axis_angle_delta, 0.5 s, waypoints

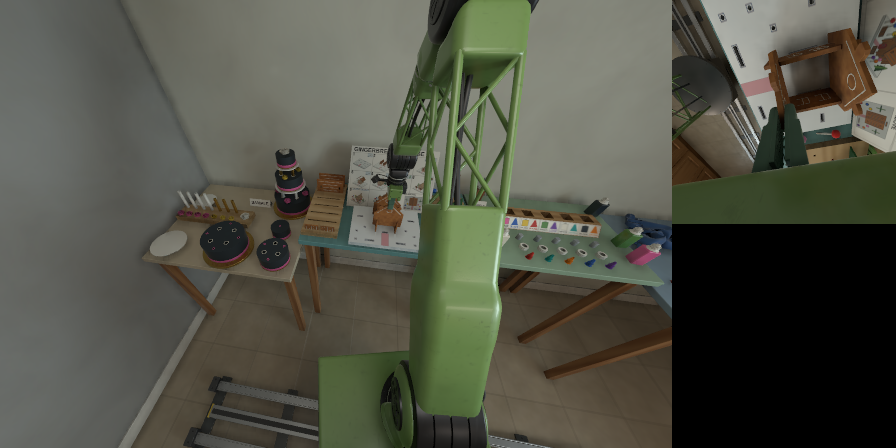R 715 -86 1001, 0 0 -100, 98 -22 0, 5. Base. Camera 20 189 1633, 70 -5 -71, -7 -100 0

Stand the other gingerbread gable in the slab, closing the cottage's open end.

position: 0.0 0.0 -2.8; gripper: 0.0
